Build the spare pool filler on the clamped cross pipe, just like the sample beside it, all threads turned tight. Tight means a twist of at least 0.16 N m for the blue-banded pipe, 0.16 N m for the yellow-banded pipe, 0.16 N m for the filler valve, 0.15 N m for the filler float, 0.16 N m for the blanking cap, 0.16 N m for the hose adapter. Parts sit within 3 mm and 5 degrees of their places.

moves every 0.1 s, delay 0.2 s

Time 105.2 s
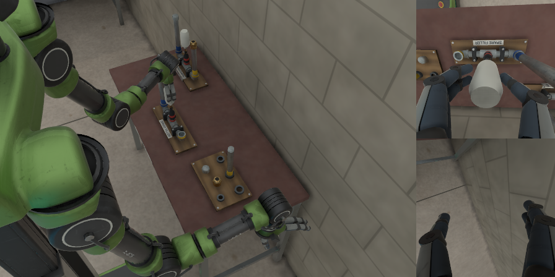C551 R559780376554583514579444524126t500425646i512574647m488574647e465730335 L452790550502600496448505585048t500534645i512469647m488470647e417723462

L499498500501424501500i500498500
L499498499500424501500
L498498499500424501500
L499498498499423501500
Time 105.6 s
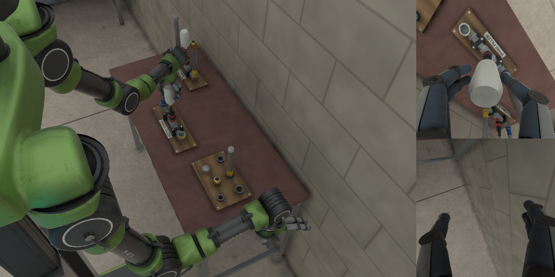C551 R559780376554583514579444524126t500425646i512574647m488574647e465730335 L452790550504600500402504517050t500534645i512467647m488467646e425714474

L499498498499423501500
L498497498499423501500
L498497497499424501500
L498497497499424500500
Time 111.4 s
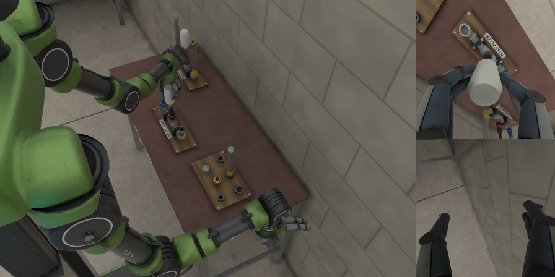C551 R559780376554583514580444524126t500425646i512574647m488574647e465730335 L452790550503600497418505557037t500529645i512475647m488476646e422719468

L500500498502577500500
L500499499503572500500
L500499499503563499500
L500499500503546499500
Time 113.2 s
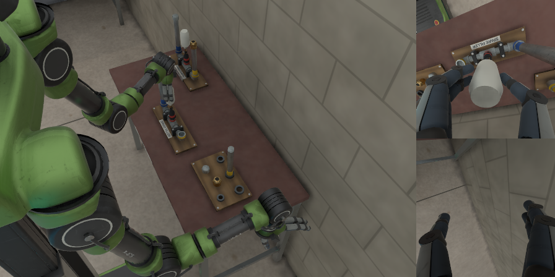C551 R559780376554583514579444524126t500425646i512574647m488574647e465730335 L452790550502600496467505594047t500534645i512470647m488470647e416724460

L500498500501423501500t500499501
L499498500501423501500
L499498499500423501500t500499500
L498498499500423501500
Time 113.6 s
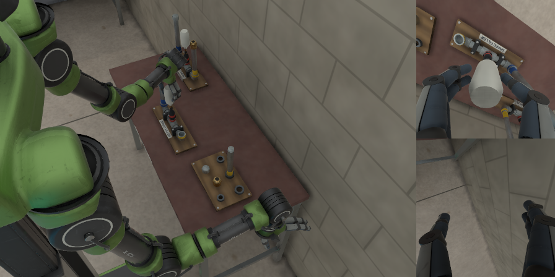C551 R559780376554583514579444524126t500425646i512574647m488574647e465730335 L453790550504600498412504547050t500535646i512467647m488467647e424716471

L498498498500424501500
L498497498499424501500
L498497497499424501500
L499497497499423500500
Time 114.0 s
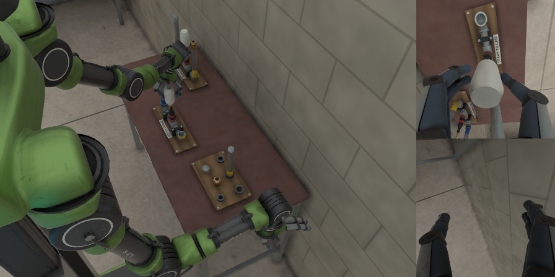C551 R559780376554583514579444524126t500425646i512574647m488574647e465730335 L453790550504600502406504465050t500534645i512467647m488467647e428704484

L498498497499423500500
L499498497499423500500
L498498497499423500500
L499498497500424500500
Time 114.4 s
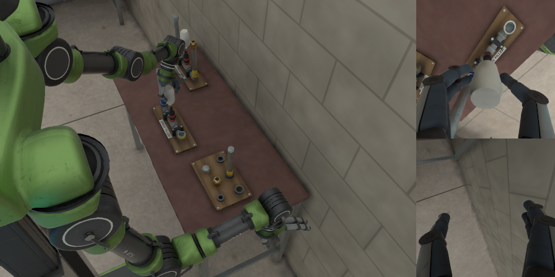C551 R559780376554583514579444524126t500425646i512574647m488574647e465730335 L453790550501600504465504406050t500534645i512467647m488467647e426698492

L499498497500424500500
L499498497500424499500
L499498497500423499500
L500498497500423499500
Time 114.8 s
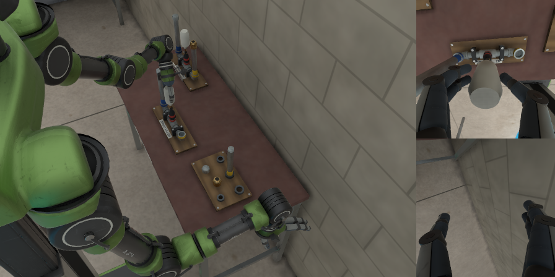C551 R559780376554583514579444524126t500425646i512574647m488574647e465730335 L453790550497600504547504412050t500534645i512467647m488467647e417709484

L500498497500423499500
L500498497500424498500
L500499498500424499500
L500499498501424499500
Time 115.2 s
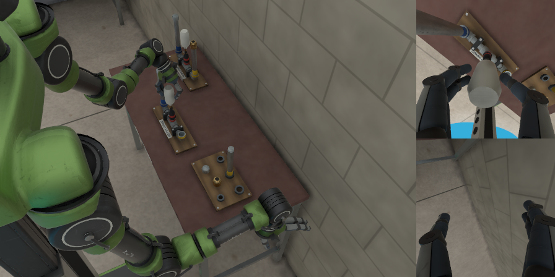C551 R559780376554583514579444524126t500425646i512574647m488574647e465730335 L452790550495600501597505477050t500534645i512467647m488467647e411720470

L500499499501425499500
L501498499502433499500
L501498499502444499500
L501498499502464499500
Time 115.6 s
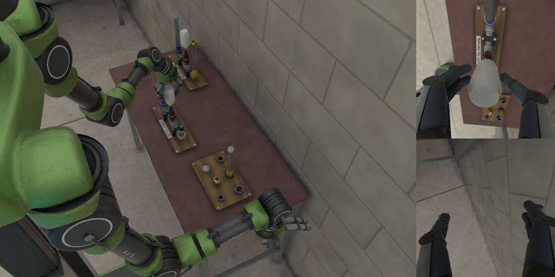C551 R559780376554583514579444524126t500425646i512574647m488574647e465730335 L452790550496600497582505557050t500534645i512467647m488467647e410725459

L501499499501481499500
hold
L500499499
hold
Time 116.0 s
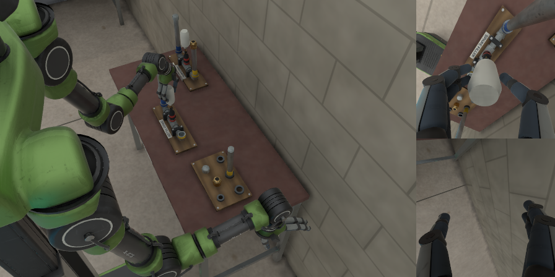C551 R559780376554583514579444524126t500425646i512574647m488574647e465730335 L453790550499600497553503585050t500534645i512467647m488467647e410726457

hold
Lt500495500i500506500m500505500
hold
Lt500495500m500505500
Lt500495500i500506500m500505500
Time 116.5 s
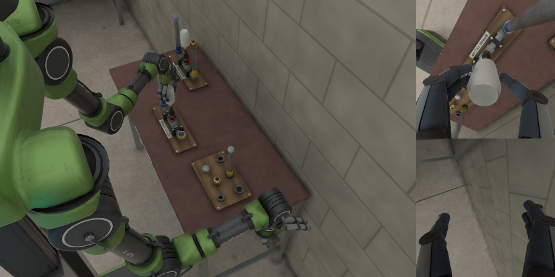C551 R559780376554583514579444524126t500425646i512574647m488574647e465730335 L453790550499600497552503585042t500530645i512472647m488471647e410726457

Lt500495500i500501500m500505500
L499499498500502500500t500499499i500502499m500502499
L499499498500514500500t500495498i500505498m500504498
L499500498500529501500t500491497i500509498m500507498
L499499498500548501500t500489497i500509498m500508498
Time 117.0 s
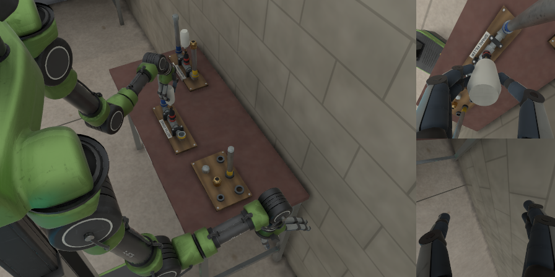C551 R559780376554583514580444524126t500425646i512574647m488574647e465730335 L452790550498600497558503581038t500529645i512473646m488473646e410726457

L500499498500562500500
L499499498500571499500
L500499499500576499500i500507498
L500499499499577499500
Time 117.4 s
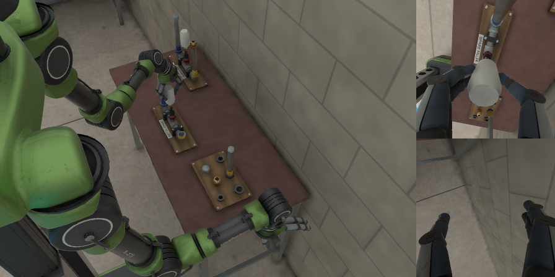C551 R559780376554583514579444524126t500425646i512574647m488574647e465730335 L452790550496600499592505538037t500528645i512474646m488474646e410724462

L500499498499577499500
L500499498499577499500
L499499498499577499500
L499499499499577500500
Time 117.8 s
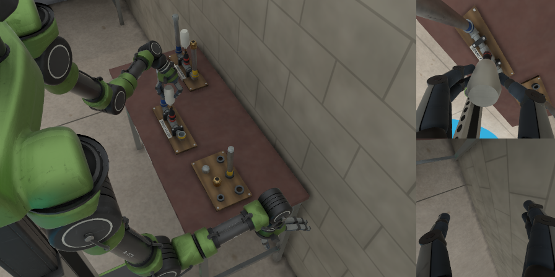C551 R559780376554583514579444524126t500425646i512574647m488574647e465730335 L452790550496600502590504456037t500528645i512474646m488474646e413717475

L499499499499577500500
L499499498499577501500
L499498498499577501500
L499498498499577501500
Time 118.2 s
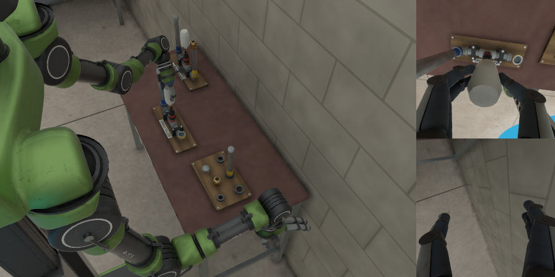C551 R559780376554583514579444524126t500425646i512574647m488574647e465730335 L452790550500600504526504404037t500528645i512475646m488474646e420705488

L499498498499577501500
L499499498500577502500
L499499498500578502500
L500499498501578502500
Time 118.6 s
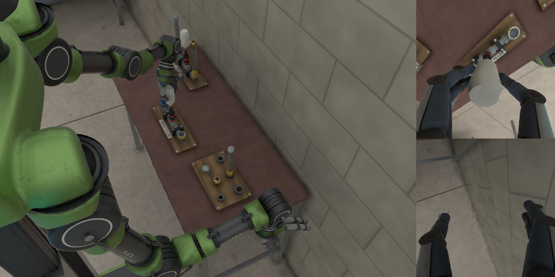C551 R559780376554583514579444524126t500425646i512574647m488574647e465730335 L452790550503600503445504416037t500528645i512475646m488474646e427698491

L499499499501577501500
L499499499501577501500
L499499499501577501500
L500499498501577502500
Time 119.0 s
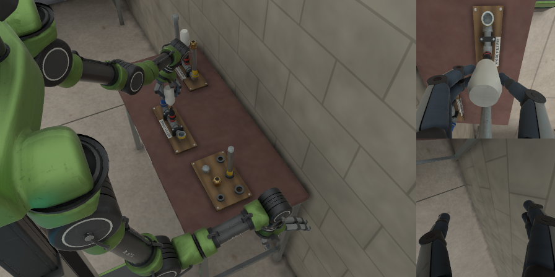C551 R559780376554583514579444524126t500425646i512574647m488574647e465730335 L452790550505600500401504486037t500528645i512475646m488474646e427709480

L500499498502578501500
L500499498502578501500
L499499498502578500500
L500499498501577500500
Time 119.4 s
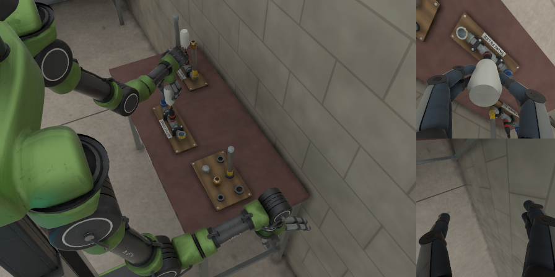C551 R559780376554583514579444524126t500425646i512574647m488574647e465730335 L452790550503600496425504565037t500528645i512475646m488474646e421720466

L500499499502575500500
L500499499502567500500
L499499499502556499500
L500499499502537499500
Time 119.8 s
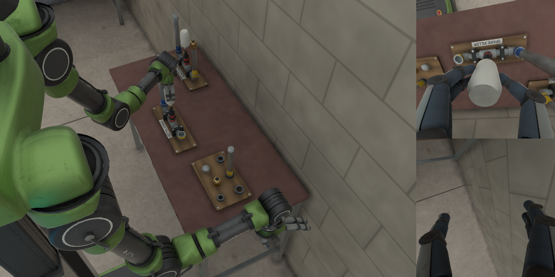C551 R559780376554583514579444524126t500425646i512574647m488574647e465730335 L452790550499600496505504600037t500529645i512475646m488475646e414725458

hold
hold
hold
hold
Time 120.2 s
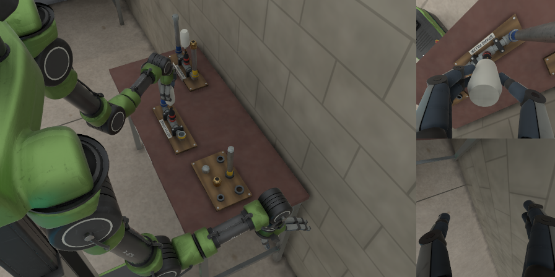C551 R559780376554583514579444524126t500425646i512574647m488574647e465730335 L452790550498600497529503596037t500528645i512474646m488474646e411726456

hold
Lt500495499i500504499m500503499
L499499499500498500500t500501500i500501500m500501500
L499499499500486500500t500502500i500499500m500499500
L499499499500471500500t500503500i500497500m500497500
L499499499500452500500t500503500i500496500m500496500
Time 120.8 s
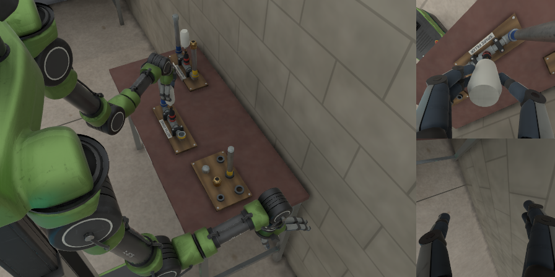C551 R559780376554583514579444524126t500425646i512574647m488574647e465730335 L452790550499600497526503597039t500530645i512474646m488473646e412726457

L499499498500438500500t500503500i500496500
L500498499501429500500t500501500i500497500m500497500
L500498500502425501500i500498500
L500498500502423501500t500501500i500498500m500498500
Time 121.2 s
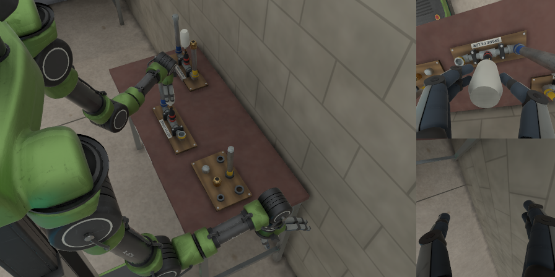C551 R559780376554583514579444524126t500425646i512574647m488574647e465730335 L452790550501600496467505594046t500533645i512470646m488470646e416724460

L499498500501423501500
L499498499501423501500
L499498499500423501500i500499500
L499498499500423501500m500499500
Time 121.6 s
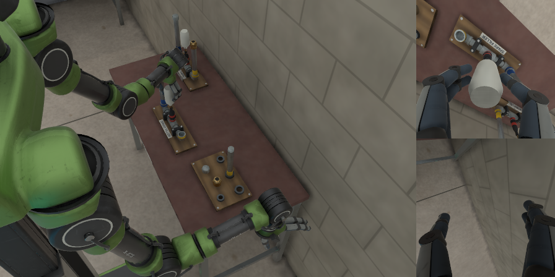C551 R559780376554583514579444524126t500425646i512574647m488574647e465730335 L452790550504600499407504537048t500533645i512468646m488468646e424716471

L498498498500424501500
L498497498500424501500
L498497497499424500500t500501501
L498497498499423500500
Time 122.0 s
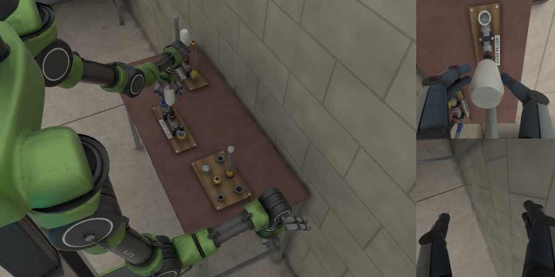C551 R559780376554583514579444524126t500425646i512574647m488574647e465730335 L453791550503600502411504455049t500534645i512468646m488467646e429704485

L498497497499423500500
L498497497500423500500
L499498497500423500500
L499498497500424500500
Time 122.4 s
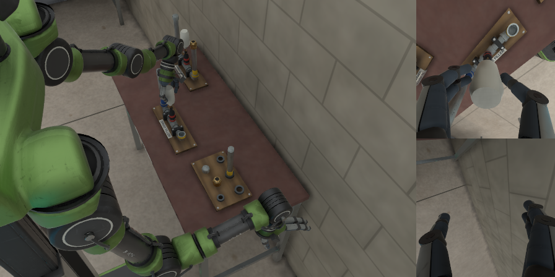C551 R559780376554583514579444524126t500425646i512574647m488574647e465730335 L453790551500600504475504403050t500535646i512467646m488467646e426697493

L499498497499424499500
L499498497500424499500
L499499497500423499500
L500498497500423499500
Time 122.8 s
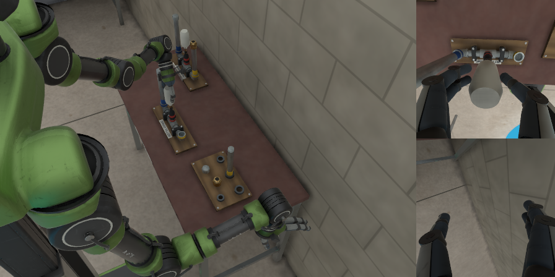C551 R559780376554583514580444524126t500425646i512574647m488574647e465730335 L452790551497600503556504417050t500535646i512467646m488467646e417709484

L500498497500423499500
L500498497500424499500
L500499497501424499500
L500499498501424499500
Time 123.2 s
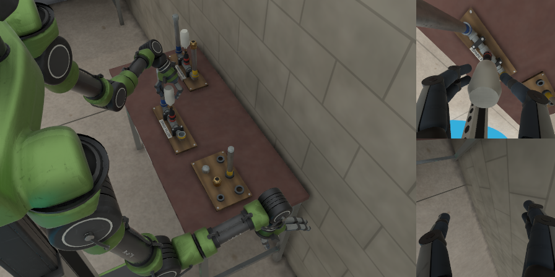C551 R559780376554583514579444524126t500425646i512574647m488574647e465730335 L452790550495600500599505488050t500535646i512467646m488467646e411720471

L500499498502425499500
L501498499502433499500
L501498499502445499500
L501498500502464499500
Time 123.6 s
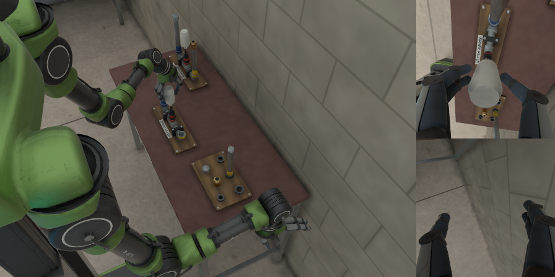C551 R559780376554583514579444524126t500425646i512574647m488574647e465730335 L452790550496600497576505564050t500535646i512467646m488467646e410725459

L501499500501480499500
hold
hold
hold
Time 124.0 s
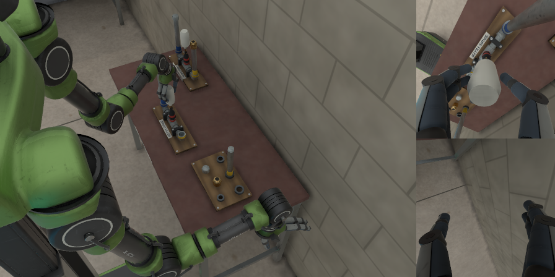C551 R559780376554583514579444524126t500425646i512574647m488574647e465730335 L453790550498600497552503585050t500535646i512467646m488467646e410726457

L499499498
Lt500495500i500505501m500504501
hold
L499499498500501500500t500495500i500505500m500505500
Lt500494500i500506500m500505500
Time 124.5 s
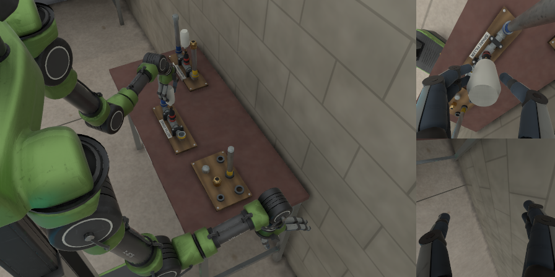C551 R559780376554583514579444524126t500425646i512574647m488574647e465730335 L452790550498600497552503586045t500532646i512470647m488469647e410726457

Lt500495500i500506500m500506500
Lt500499500i500501500m500505500
L500499499500507500500t500497499i500503499m500501499
L500499498500520500500t500492498i500506498m500504499
L500499498500536500500t500488496i500509497m500507498
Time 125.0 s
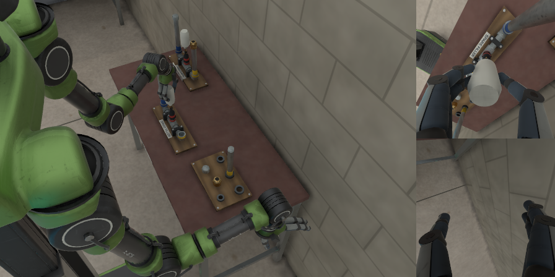C551 R559780376554583514579444524126t500425646i512574647m488574647e465730335 L452790550498600497553503585039t500529646i512472648m488474647e410726457

L499499498500553500500t500487496i500510497m500508498
L499499498500564500500m500508498
L500499498500570499500t500488497
L500499498500572499500
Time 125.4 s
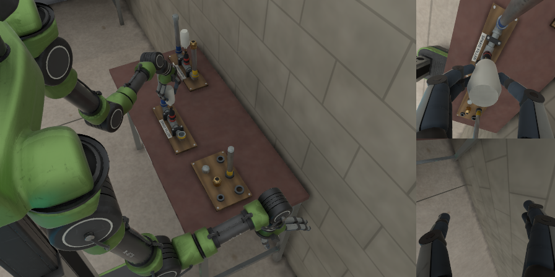C551 R559780376554583514580444524126t500425646i512574647m488574647e465730335 L452790550496600498582504558037t500528645i512474647m488475646e410725461

L500498498499573499500
L500498498499573499500
L500498498499573499500
L500498499499573499500
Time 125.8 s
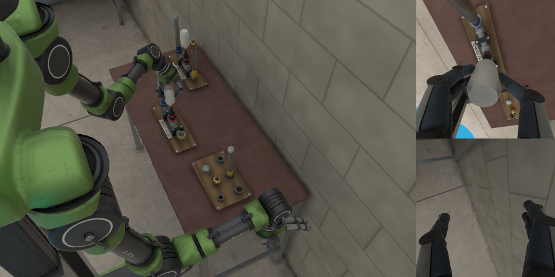C551 R559780376554583514579444524126t500425646i512574647m488574647e465730335 L452790550496600501598505482036t500528645i512474647m488475646e412719472

L500498499499574499500
L500498500499569500500
L500497498499560500500
L499497497499545501500
